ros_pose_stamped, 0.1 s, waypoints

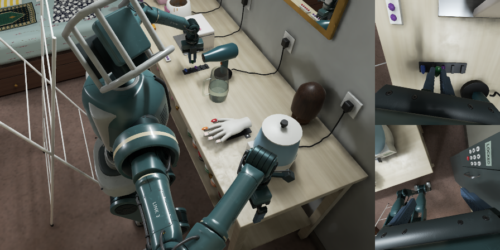R 302 -373 302, 0 0 -100, 0 -100 0, 110. L 410 557 62, 1 0 -100, 99 -11 1, 14. Base. Camera 38 -692 1117, 16 61 -78, 96 -27 -1
right_pose: {position: {x: 0.3024, y: -0.3732, z: 0.3015}, orientation: {x: -1.000, y: 0.000, z: 0.000, w: 0.000}}
right_gripper: {position: 0.1100}
left_pose: {position: {x: 0.4096, y: 0.5569, z: 0.0624}, orientation: {x: 0.745, y: 0.667, z: 0.004, w: 0.001}}
left_gripper: {position: 0.0137}
base: {forward: 0.0000, left: 0.0000, turn_left: 0.000}

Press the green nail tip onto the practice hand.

right_pose: {position: {x: 0.3025, y: -0.3733, z: 0.3015}, orientation: {x: -1.000, y: 0.000, z: 0.000, w: 0.000}}
left_pose: {position: {x: 0.3560, y: 0.5280, z: 0.0755}, orientation: {x: 0.798, y: 0.603, z: 0.000, w: -0.001}}
left_gripper: {position: 0.0000}
base: {forward: 0.0000, left: -0.0003, turn_left: 0.000}
